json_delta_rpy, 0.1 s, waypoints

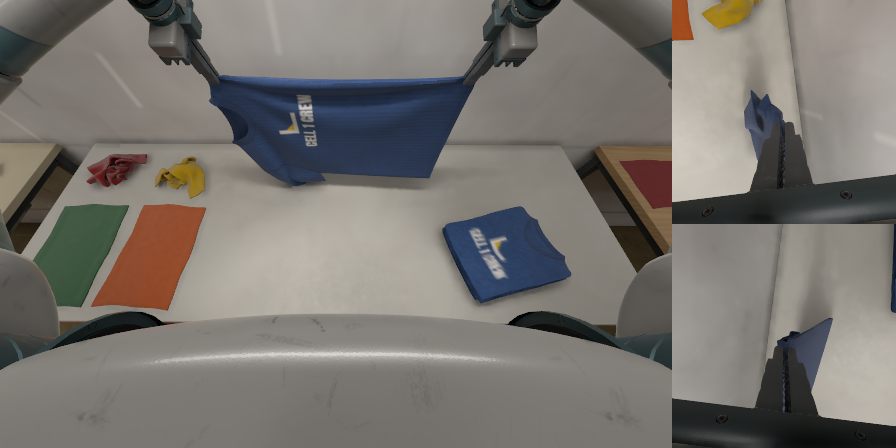R 704 -328 1285, 40 -1 -92, -92 1 -40, 4. L 709 302 1286, 40 -1 -92, 92 -1 40, 3. Base. Head 0 62. Camera 122 0 1627, 47 0 -88, 0 -100 0

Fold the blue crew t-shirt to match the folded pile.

{"right": {"position": {"x": -29.3, "y": -0.2, "z": -31.1}, "rotation": {"roll": 0.0, "pitch": 2.5, "yaw": 0.0}, "grip": 0.02}, "left": {"position": {"x": -29.6, "y": 0.1, "z": -31.1}, "rotation": {"roll": 0.0, "pitch": 1.1, "yaw": 0.0}, "grip": 0.02}, "base": {"forward": 0.5, "left": -0.3, "turn_left": 0.0}, "head": {"pan": -0.2, "tilt": -0.4}}
